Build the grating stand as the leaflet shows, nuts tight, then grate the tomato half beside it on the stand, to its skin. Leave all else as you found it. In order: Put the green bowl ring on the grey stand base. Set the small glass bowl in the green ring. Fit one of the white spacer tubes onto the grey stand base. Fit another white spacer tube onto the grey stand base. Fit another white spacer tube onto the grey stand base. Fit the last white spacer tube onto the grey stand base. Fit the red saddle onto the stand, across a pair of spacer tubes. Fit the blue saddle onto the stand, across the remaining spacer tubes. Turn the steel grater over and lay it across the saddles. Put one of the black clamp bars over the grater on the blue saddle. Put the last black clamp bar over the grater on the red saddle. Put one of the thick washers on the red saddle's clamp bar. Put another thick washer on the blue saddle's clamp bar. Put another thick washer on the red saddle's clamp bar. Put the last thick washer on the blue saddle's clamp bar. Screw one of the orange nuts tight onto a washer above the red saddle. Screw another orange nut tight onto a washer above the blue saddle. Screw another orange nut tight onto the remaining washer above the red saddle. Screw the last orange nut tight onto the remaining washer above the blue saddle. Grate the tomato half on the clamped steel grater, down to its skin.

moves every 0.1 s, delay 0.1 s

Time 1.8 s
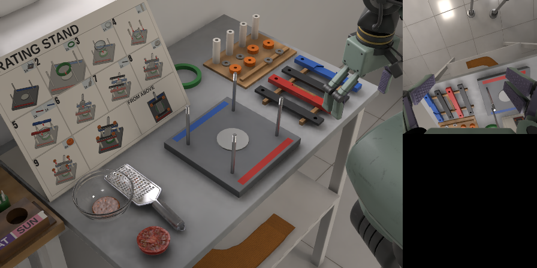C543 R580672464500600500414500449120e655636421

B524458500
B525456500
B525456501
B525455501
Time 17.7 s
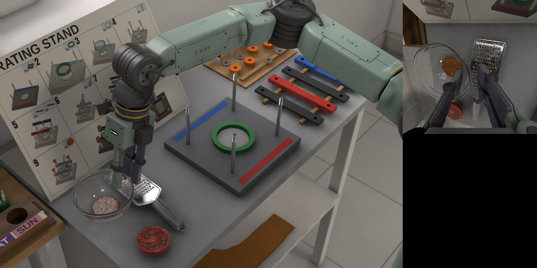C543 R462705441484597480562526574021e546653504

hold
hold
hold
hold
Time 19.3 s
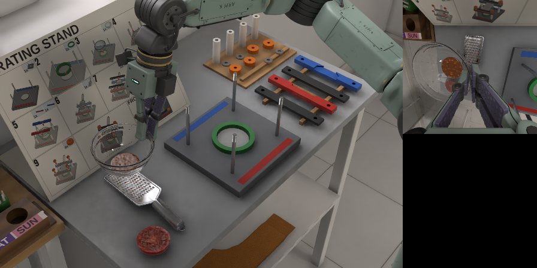C543 R477678451483597481562526574004e562640513

R542483529
R542487529
R544491530
R544494530e543509519
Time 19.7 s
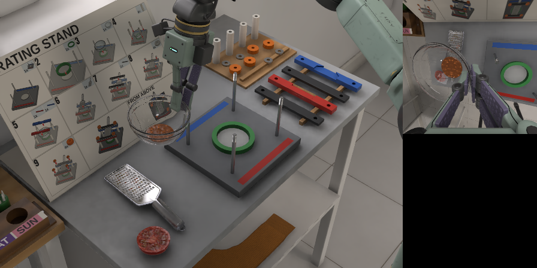C543 R494671463483597481562526574004e580639522

R544497531
R544500531
R544505531
R542511529
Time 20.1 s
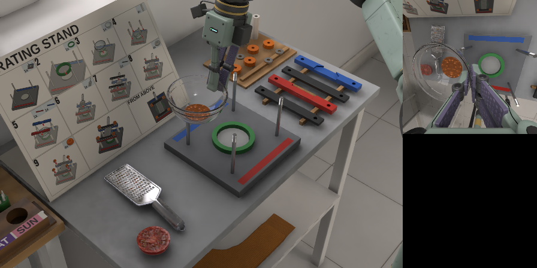C543 R512670476483597481562526574004e600644529

R537524526
R530536521
R518542513e525532505
R509542506
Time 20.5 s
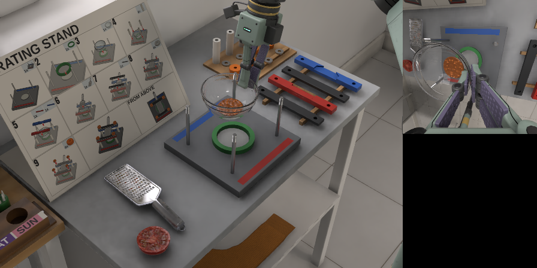C543 R527682486484597481562526574004e615656532

R503534502
R501524500
R501513500
hold
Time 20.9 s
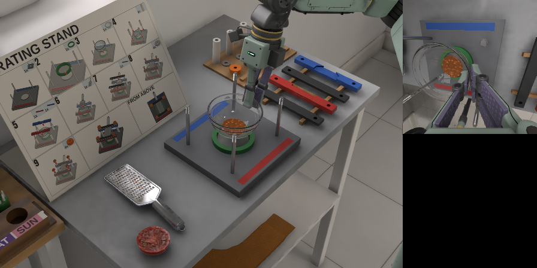C543 R528695487484597481562525575004e618662532

hold
hold
hold
R500500500
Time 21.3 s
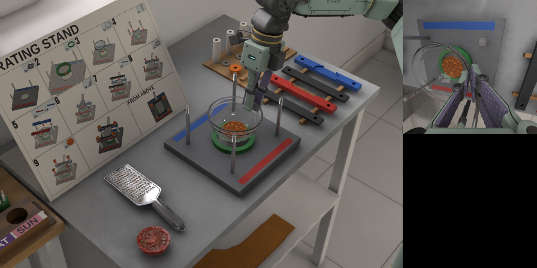C543 R528695487484597481562525574004e618662532

R500502500
R500504500
R500505500
R500505500
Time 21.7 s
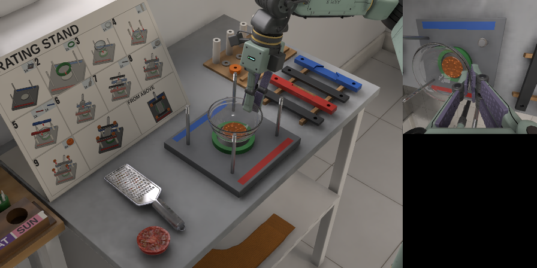C543 R528697487484597481562525574004e618663532

R500505500
R500504500
R500504500
R500504500
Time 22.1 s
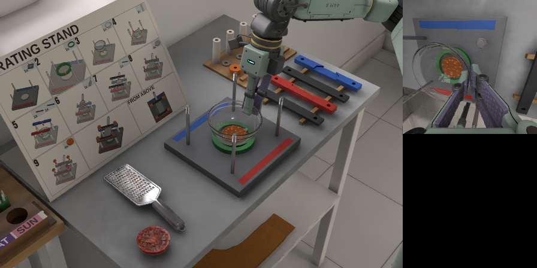C543 R528699487484597481562525574004e618664532

hold
hold
R500499500
hold
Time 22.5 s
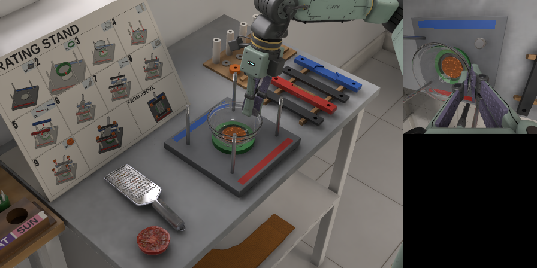C543 R528699487484597480562526574004e619664532

hold
R500500500
R500500500500500500524
hold
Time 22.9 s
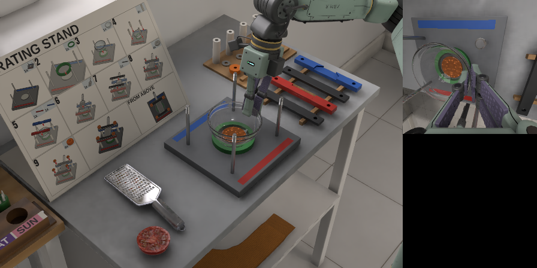C543 R528699487484597481562525574004e618664532

hold
hold
hold
hold
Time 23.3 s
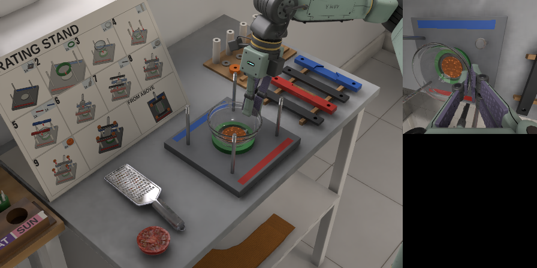C543 R528699487484597481562525574004e618664532

hold
hold
hold
hold
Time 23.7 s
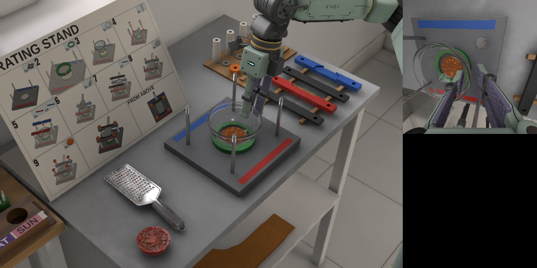C543 R528699487484597481562525574030e618664532

R500498500
R500491500
R500481500
R500468500
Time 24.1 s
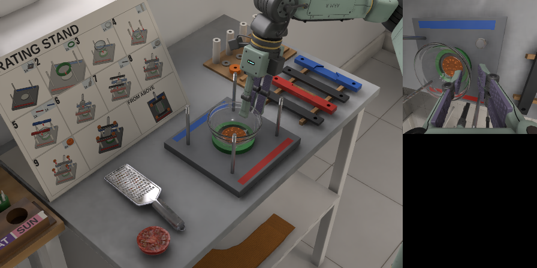C543 R528697487484597481562525574030e618662532

R498460506
R494459520501500499500
R491467535503500497503
R488484546504500496503e494476496
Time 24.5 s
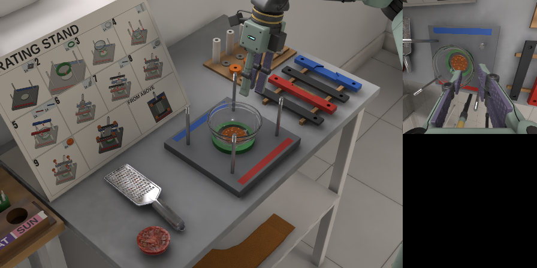C543 R526681492485597482562524575030e615652531

R486496553504500496500e495479496
R486502557505500497500
R486505556505500497500
R486508555506500496500
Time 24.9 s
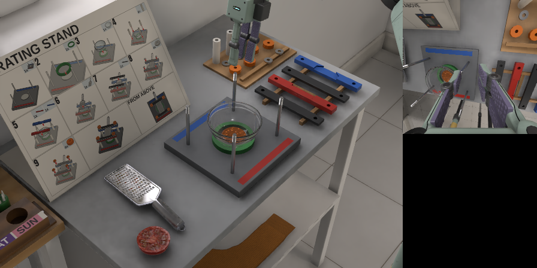C543 R521679514490599487563516576033e611647530

R485511556506500496500
R485514555506500496500
R486517553505500497500
R488519549505500497500
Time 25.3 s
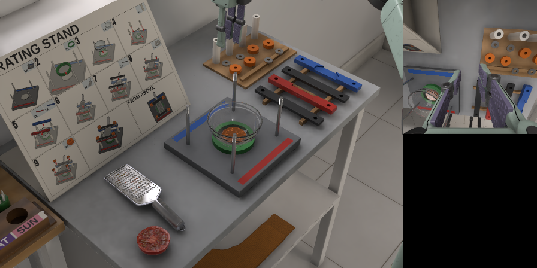C543 R514683537496600494563507577033e602647529

R490520544505500497500
R492517533505500498500
R494512522
R497506510
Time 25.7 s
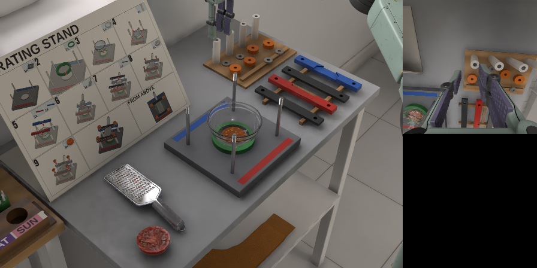C543 R510690553500600499564501577033e595648529

hold
hold
hold
hold
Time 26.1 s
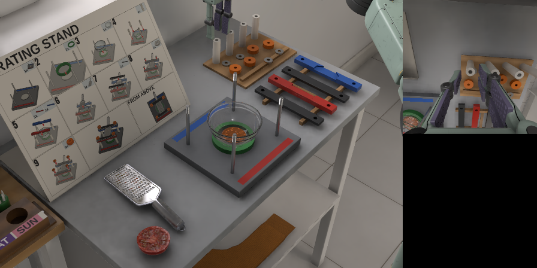C543 R510691555500600500564500577033e595649529

R500505500
R500510500
R501516500500500499500
R501517500
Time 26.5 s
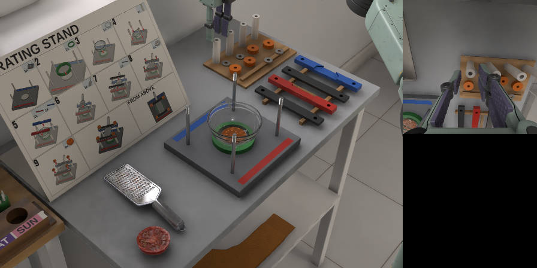C543 R510695555500600500564500577033e595650529

R501516500
R500513500
R500508499
hold
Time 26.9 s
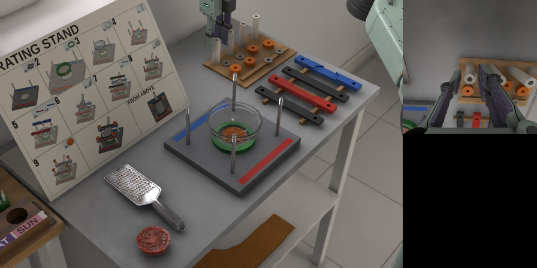C543 R510700555500600500564500577033e596653530

hold
R500499500500500500467
hold
hold
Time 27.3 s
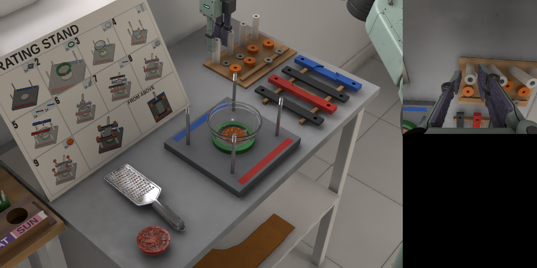C543 R510700555500600500564500577025e596653530

hold
hold
hold
hold
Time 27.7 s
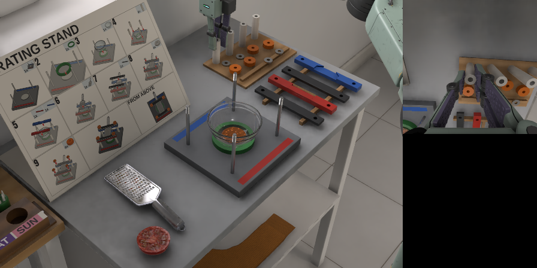C543 R510700555500600500564500577017e596653530

hold
hold
hold
R500493501
R500484500
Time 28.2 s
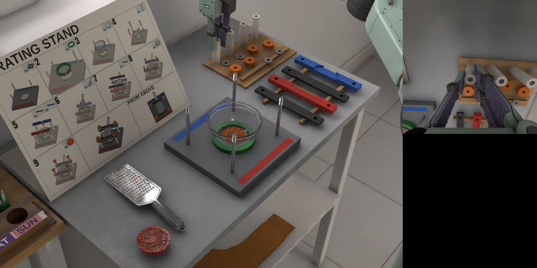C543 R510700555500600500564500577017e596653530

R500471496
R500463491500499500500
R501458479500498500500
R502460468500497500500
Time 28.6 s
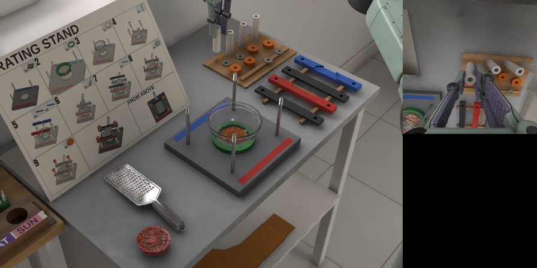C543 R510685550500600500563500578017e595645528

R503466458500495500500e507485496
R503472453499494500500e505489497
R504477450499494499500
R504479448499495499500
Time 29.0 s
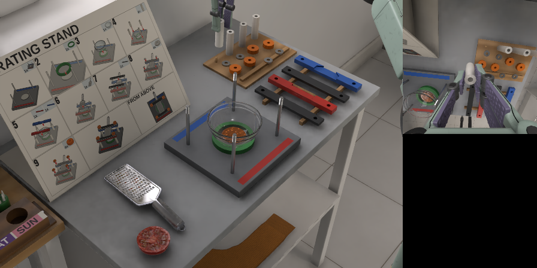C543 R512672532500600501556500583017e598639527

R503482446499495500500
R503485445499494500500
R504489446499494499500
R504492444499494499500
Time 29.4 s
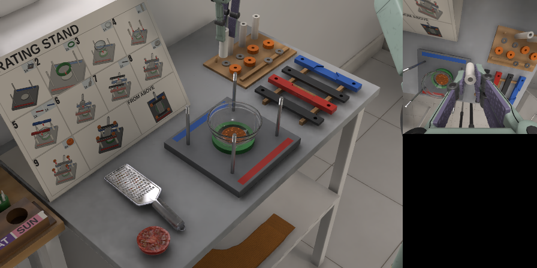C543 R513666512500600501550500586017e598635525

R503496444499494500500
R503498443499493500500
R503499444499494500500e485495495
R503500443499494500500e481495493
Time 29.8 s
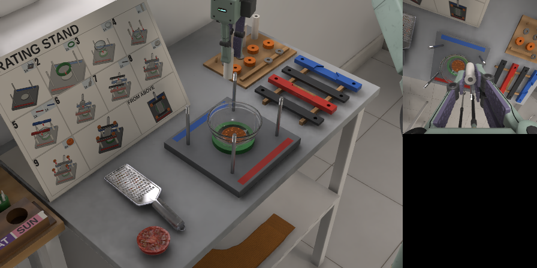C543 R515664485500600501541499591017e593630522

R503501442499494500500
R503500444499494500500
R503500446499494500500
R503501451499494500500
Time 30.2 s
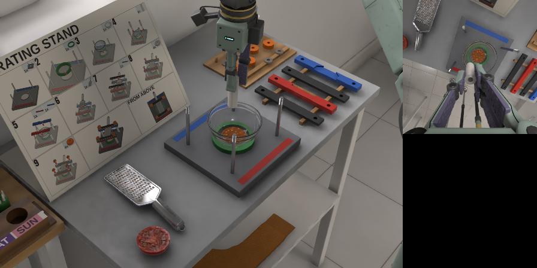C543 R517664462500600500533500594017e584626517

R502506463499496500500e481497491
R502511476500497500500e482507497
R500509490e489510502
hold
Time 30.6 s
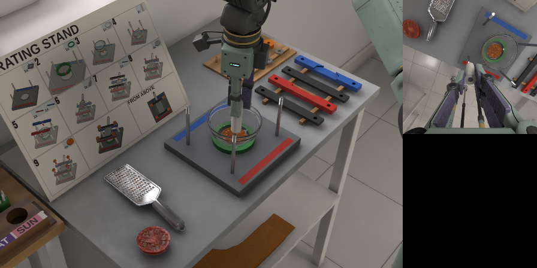C543 R518667451500600501529499596017e578626515

R500500500
hold
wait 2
R500502500
R500504500
